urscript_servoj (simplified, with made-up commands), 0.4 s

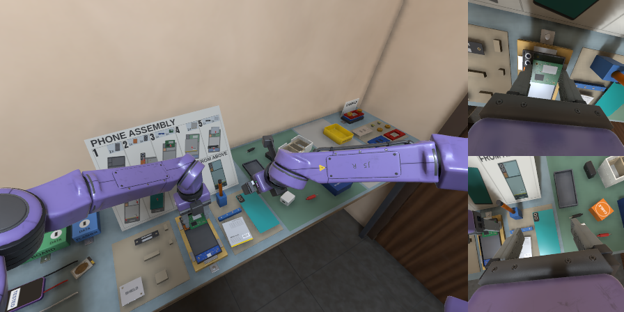R joints 125 53 48 122 50 61 46, 544 -195 952, 57 6 -82, 23 -97 8, 94. L joints 99 7 59 72 88 78 51, 545 9 835, -1 0 -100, 26 -97 0, 54. Torso joints 727. Base. Camera 132 -19 1450, 73 -17 -66, -22 -97 0
right: servoj([2.1888, 0.9171, 0.8354, 2.1237, 0.8739, 1.0577, 0.8061])
right: rq_move(0)
left: servoj([1.7298, 0.1195, 1.0356, 1.2504, 1.5284, 1.3585, 0.8919])
left: rq_move(110)
set_torso([0.727])
set_base([0.000, 0.000, 0.0000])

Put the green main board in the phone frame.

left: servoj([1.7236, 0.1163, 1.0347, 1.2300, 1.5297, 1.3593, 0.8768])
left: rq_move(115)
set_base([0.000, 0.000, -0.0001])
